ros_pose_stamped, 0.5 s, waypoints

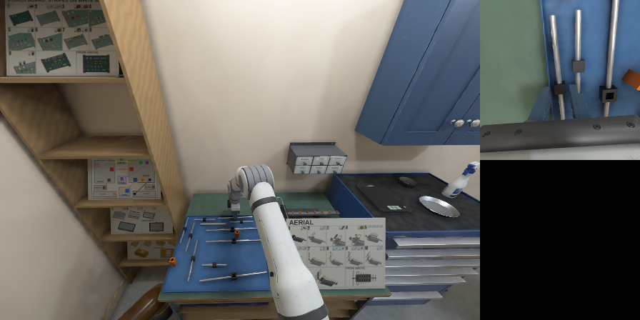R 682 164 838, 0 0 -100, -100 -3 0, 28. Base. Camera 14 149 1619, 86 -2 -51, -2 -100 0
pose: {position: {x: 0.6820, y: 0.1637, z: 0.8378}, orientation: {x: -0.717, y: 0.697, z: 0.001, w: 0.001}}
gripper: {position: 0.0282}
base: {forward: 0.0000, left: 0.0000, turn_left: 0.000}

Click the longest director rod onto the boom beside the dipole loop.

pose: {position: {x: 0.6820, y: 0.1637, z: 0.8252}, orientation: {x: -0.717, y: 0.697, z: 0.001, w: 0.002}}
base: {forward: 0.0001, left: 0.0000, turn_left: 0.000}
